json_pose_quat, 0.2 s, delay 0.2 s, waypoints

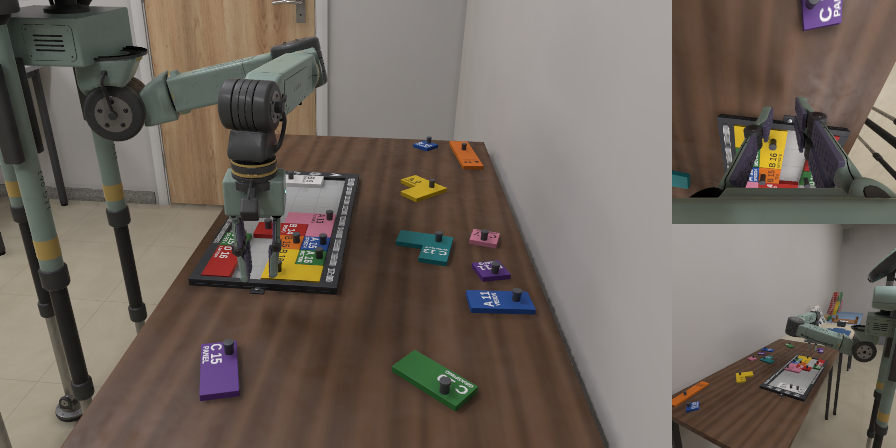R 569 -314 76, -1 0 -100, -99 -13 1, 28. Base. Camera 764 -1048 517, -9 89 -44, 99 11 1
{"arm": {"position": [0.569, -0.314, 0.076], "rotation": [0.001, 0.751, -0.660, -0.004], "gripper": 0.028}, "base": [0.000, 0.000, 0.000]}

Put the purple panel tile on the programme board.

{"arm": {"position": [0.556, -0.408, 0.069], "rotation": [0.001, 0.754, -0.657, 0.000]}}
